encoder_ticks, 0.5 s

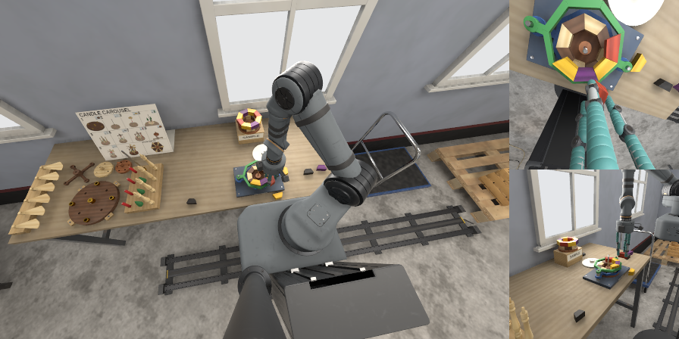R joints 57 -95 45 137 3 -2 -30, 344 24 148, -1 -1 -100, 91 -41 0, 40. Torso joints 903. Base. Camera 3 158 937, 46 -7 -89, -16 -99 0
2693,969,2563,3608,2087,2024,1706,40,903,0,0,2048

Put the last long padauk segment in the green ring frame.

2528,1023,2613,3452,2058,2143,1615,31,903,0,0,2048
